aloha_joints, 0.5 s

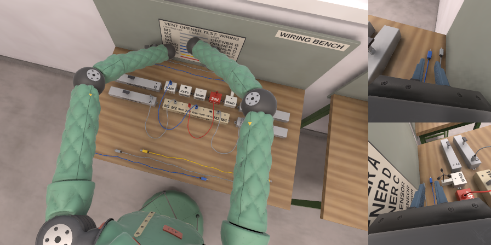R joints 92 2 -128 54 80 -103 -38, 960 -104 171, -1 -82 -57, -100 1 0, 25. L joints 84 21 -125 56 63 -92 -44, 970 387 60, 0 82 -57, 100 0 0, 25. Torso joints 811. Base. Camera 304 -46 1265, 27 7 -96, 24 -97 0
[1.458, 0.364, -2.177, 0.981, 1.094, -1.608, -0.775, 0.23, 1.597, 0.029, -2.237, 0.948, 1.397, -1.803, -0.665, 0.23, 0.811, 0.000, 0.000, 0.000]

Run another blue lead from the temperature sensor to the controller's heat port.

[1.451, 0.363, -2.177, 0.973, 1.089, -1.601, -0.775, 0.23, 1.593, 0.025, -2.239, 0.934, 1.387, -1.797, -0.681, 0.23, 0.811, 0.000, 0.000, 0.000]
